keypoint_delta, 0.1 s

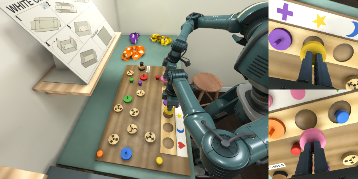R 159 558 632, -22 97 2, -16 -1 -99, 6. L 145 569 400, 0 100 0, -15 0 -99, 6. Base. Camera 658, -5 73 69, 100 6 0

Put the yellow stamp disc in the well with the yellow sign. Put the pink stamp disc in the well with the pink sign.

R523506503500499494502500505 L500500500500500506498500494 B500500500
